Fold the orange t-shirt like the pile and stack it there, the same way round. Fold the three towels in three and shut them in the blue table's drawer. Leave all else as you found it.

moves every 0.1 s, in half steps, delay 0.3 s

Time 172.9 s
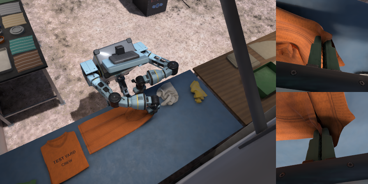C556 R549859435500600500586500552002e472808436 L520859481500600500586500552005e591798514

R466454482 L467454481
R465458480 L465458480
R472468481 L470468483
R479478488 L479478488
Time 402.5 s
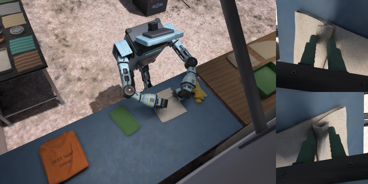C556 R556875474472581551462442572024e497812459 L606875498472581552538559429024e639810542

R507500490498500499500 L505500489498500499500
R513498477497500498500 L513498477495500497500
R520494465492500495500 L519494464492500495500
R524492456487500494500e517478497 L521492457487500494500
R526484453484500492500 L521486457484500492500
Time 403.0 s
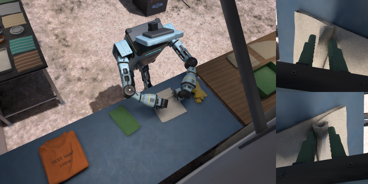C556 R557875473473582551461442572024e499812459 L607875496473582551539558428024e638810541

R525478454482500491500 L522478459482500491500
R521470457481500490500 L521470461481500490500e508466496
R518468462482500491500 L519466464482500491500
R517462463482500491500 L516462468482500491500
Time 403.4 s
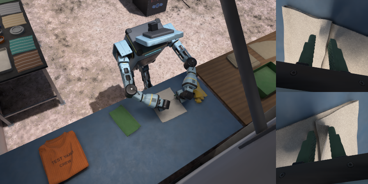C556 R562873465476587544459450576024e501808458 L611873489476587544541550424024e636807539

R516458468482500491500 L514458471482500491500
R514454471482500491500 L513456477482500491500
R512454474482500491500 L512454479482500491500
R511454476482500491500 L509452482482500491500
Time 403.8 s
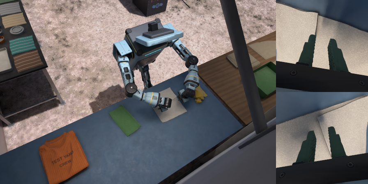C556 R566866456483593532456464582024e501803457 L615866481483593532544536418024e638801538

R510452481484500492500e492464495 L507452486484500492500
R507460486487500494500 L505460489487500494500
R504472491491500496500 L504472493492500497500
R501488496 L501486498497500498500
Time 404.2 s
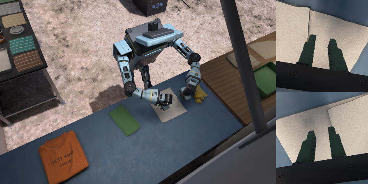C556 R569856450490598519453479586024e499797456 L618856476490598519546521414024e642794540

R501494498
L500500500
hold
R501502498500500500508 L501502498500500500508
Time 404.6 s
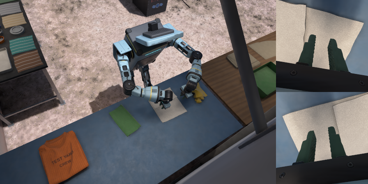C556 R570849448493599512453486587024e498792455 L619849474494599512547514413024e644790542

R505506489498500499500 L507506490498500499500
R510514478497500498500 L513512477496500499500
R519524464495500497500 L520522463494500498500
R524532456491500496500 L525532454492500495500
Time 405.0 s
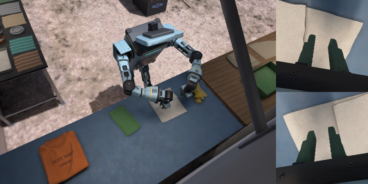C556 R570849448493599512453486587024e498792455 L619849474494599512547514413032e643790542

R522540455489500495500 L525540454490500493500e472512477
R519544460490500493500 L523546458489500495500
R515552467493500496500 L518550466491500496500
R513556473494500498500 L515556474493500496500
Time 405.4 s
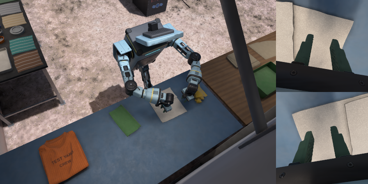C556 R574854441496600508453491588032e502794456 L623854467496600508547509412032e639793538

R509560479494500498500 L512560479
R507558486495500497500e513522509 L507560486497500498500
R504550491 L503550492497500498500
R503534495497500498500 L503536495
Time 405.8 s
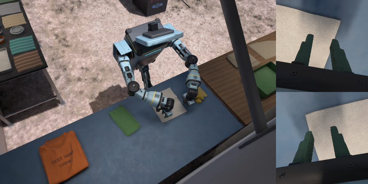C556 R578865434498600503452497588032e507800458 L627865460499600502547503412032e633798535

R500520500 L501520498
hold
L500498500
hold
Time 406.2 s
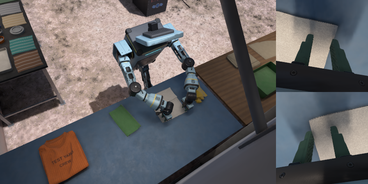C556 R579876431500600500452500588032e509804460 L628875458500600501547501412032e628804533

hold
hold
R500510500 L500510500
R500518500 L499518502
R500514500 L499514502
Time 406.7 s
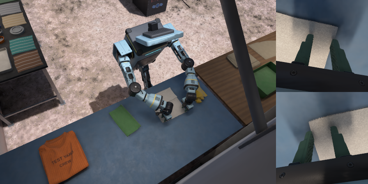C556 R579876431500600500452500588032e509805460 L628876458500600501547500412032e628804533

R500504500 L500504500
hold
hold
R500512500 L500510500
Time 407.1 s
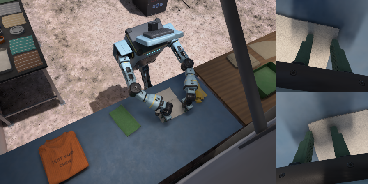C556 R579879431500600500452500588032e509806460 L628879458500600501548500412032e627805533

R500520500 L500520500
R500516500 L500516500
L500504500
R500504500 L500502500
hold
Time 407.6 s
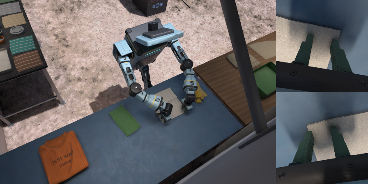C556 R579881431500600500452500588032e510807461 L628881458500600501547500412032e626807532

R500504500500500500497 L500502500500500500497
R499504502500500500508
R499504502500500500497 L500502500500500500497
R499504502 L499502502
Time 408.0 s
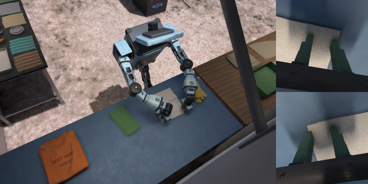C556 R579881431500600500452500588031e510807461 L628881458500600500547500412032e626807532

R498504503 L498502503500500500497
R498504503500500500497
R498504503 L499502502500500500497
R498504503500500500497 L498502503
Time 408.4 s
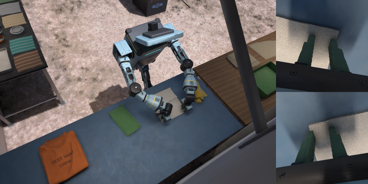C556 R579881432501600500452500588026e509807461 L628881458500600500547500412024e626807533

R498504503 L498502503500500500497
R498504503501500503497
R498504503 L501502503500500500497
R498504503500500500497 L499502504
